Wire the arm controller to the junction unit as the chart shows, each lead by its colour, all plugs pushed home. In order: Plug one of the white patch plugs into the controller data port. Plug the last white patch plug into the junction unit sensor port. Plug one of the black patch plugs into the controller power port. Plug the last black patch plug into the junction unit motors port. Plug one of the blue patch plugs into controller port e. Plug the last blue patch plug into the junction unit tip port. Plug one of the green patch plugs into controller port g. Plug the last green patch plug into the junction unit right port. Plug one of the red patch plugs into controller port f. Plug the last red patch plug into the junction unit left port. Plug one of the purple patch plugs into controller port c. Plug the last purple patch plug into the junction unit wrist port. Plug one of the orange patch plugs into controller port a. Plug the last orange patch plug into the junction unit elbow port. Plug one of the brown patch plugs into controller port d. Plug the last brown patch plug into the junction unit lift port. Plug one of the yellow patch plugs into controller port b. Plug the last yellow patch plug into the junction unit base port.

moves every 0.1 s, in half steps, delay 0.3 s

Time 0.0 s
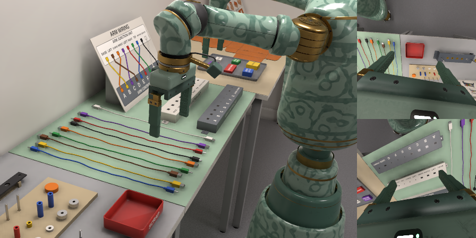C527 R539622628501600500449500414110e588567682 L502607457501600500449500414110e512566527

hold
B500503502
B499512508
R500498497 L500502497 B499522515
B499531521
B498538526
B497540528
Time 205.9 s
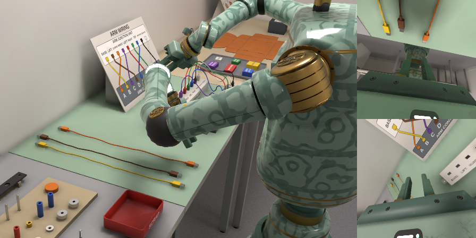C527 R492632600434571525573551546027e578571634 L521662529555580475540501592027e501614468

R499498509458544516500 L500506503
R499498504477526511500
L500500500500500500500
R500498497500500500500
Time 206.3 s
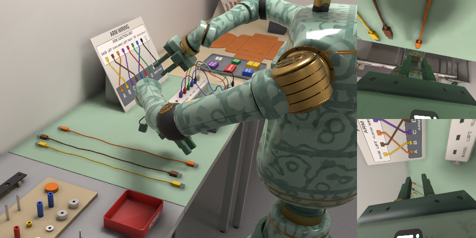C527 R491632603434571525568570479027e581576635 L522668533565571471540500591027e507617480

hold
hold
hold
L502510497500498500500
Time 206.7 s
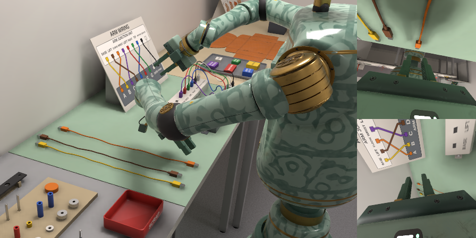C527 R491632603434571526566571475027e581577635 L522669533565571471540500591027e507617480

L502522497500496500500
L502534497500494500500
L502540497500494503500
L502536497
L503528500
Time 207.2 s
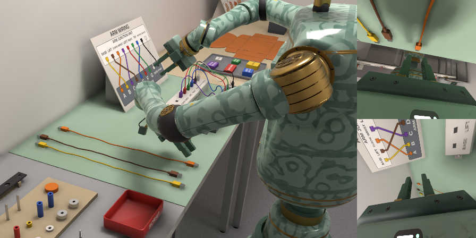C527 R491632603434571526566571475027e581577635 L522672532565571473538500592027e509620479

L502516501
R502500501 L500506500500500500500
hold
hold
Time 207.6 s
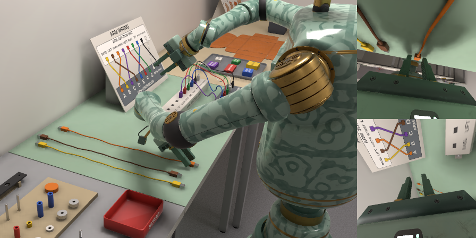C527 R491632603434571526566571475027e581577635 L522679532565571474537500593027e511623480

L501500498500500500473
hold
hold
hold
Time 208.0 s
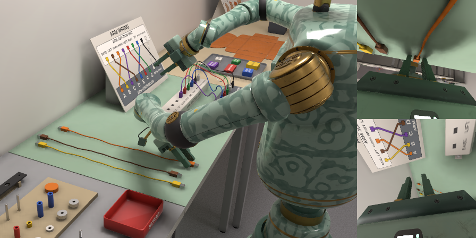C527 R491632603434571526566571475027e581577635 L522680532566571474537500593023e511622480

hold
L500500500
hold
hold
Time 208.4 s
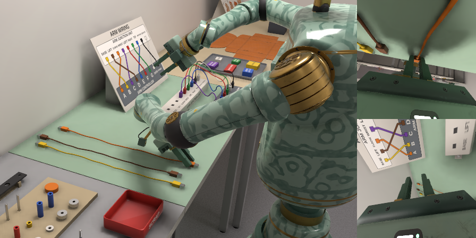C527 R491632603434571526566571475027e581577635 L522680532566571474537500593015e511622481

R500500500493506502500 L500488500
R498500499486514505500 L500474500502500501500
R500500497479524509500 L505452496502500504500
R498502496468534514500 L512430494502500507500e473482466
R495502496460542518500 L521416488505500511500
R497502498455546517500 L529410484505500514500
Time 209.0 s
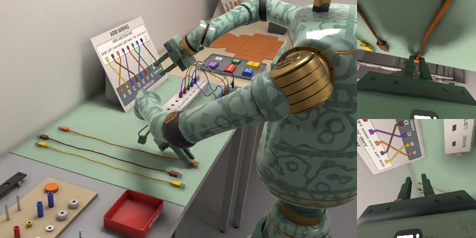C527 R491632603434571526563570468027e581577635 L522677532565571474537500593015e510622479

R497502498454548519500 L534408480505500516500
R494502498454550519500 L535406479507500520500
R495504496454548519500 L537406477507500520500
R498504496454548519500e498510499 L537408477507502520500
